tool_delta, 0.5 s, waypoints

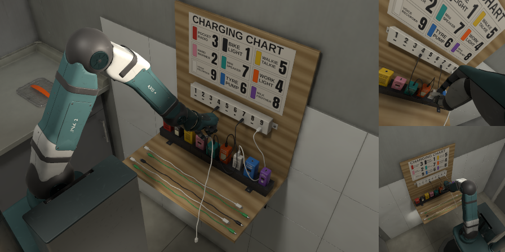R 58 896 936, 6 99 16, 86 -14 50, 1, tips 15 34 124, 16 57 125, 6 45 63. Base. Camera 1989, 0 67 74, 100 0 0

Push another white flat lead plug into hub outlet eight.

R501500500501500500499t501511497i502489496m500500501 B630489398
